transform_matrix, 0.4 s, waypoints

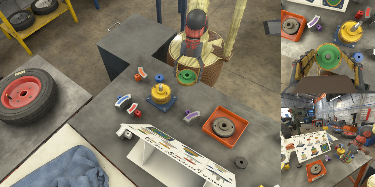R 362 143 108, 34 11 -93, 31 -95 0, 99. Camera 961 457 935, -38 -44 -81, -62 77 -12
matrix: 0.888 0.314 0.337 0.362 0.294 -0.949 0.112 0.143 0.355 0.000 -0.935 0.108; gripper: 0.099

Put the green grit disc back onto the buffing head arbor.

matrix: 0.911 0.230 0.344 0.388 0.215 -0.973 0.081 0.129 0.353 0.001 -0.936 0.197; gripper: 0.089
